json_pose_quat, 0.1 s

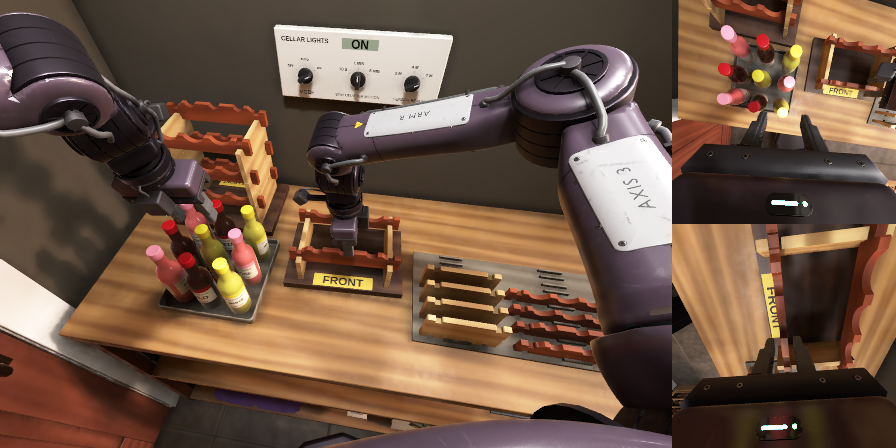R 526 -131 157, -3 -10 -99, 95 -32 0, 26. L 524 147 328, 21 -11 -97, -26 -96 6, 47. Base. Head -12 50. Camera 133 -13 724, 62 -14 -77, -21 -98 0
{"right": {"position": [0.526, -0.131, 0.157], "rotation": [0.033, 0.812, 0.581, -0.044], "gripper": 0.026}, "left": {"position": [0.524, 0.147, 0.328], "rotation": [0.043, 0.984, -0.129, 0.111], "gripper": 0.047}, "base": [0.000, 0.000, 0.000], "head": [-0.211, 0.874]}

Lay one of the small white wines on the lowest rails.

{"right": {"position": [0.510, -0.179, 0.161], "rotation": [0.009, 0.816, 0.578, -0.013], "gripper": 0.023}, "left": {"position": [0.520, 0.145, 0.302], "rotation": [0.062, 0.968, -0.185, 0.159]}, "head": [-0.209, 0.874]}
